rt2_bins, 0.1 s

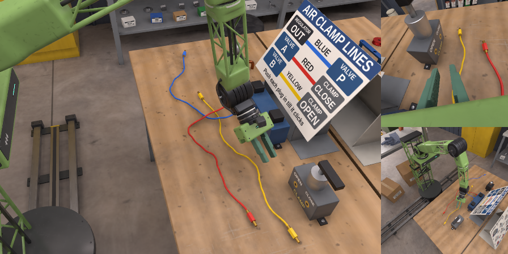R 894 -194 83, 28 -73 -62, -93 -36 0, 23. Base. Camera 491 -721 886, 18 66 -73, 96 -26 0

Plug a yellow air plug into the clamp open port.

0 127 123 125 129 128 123 198 128 128 128
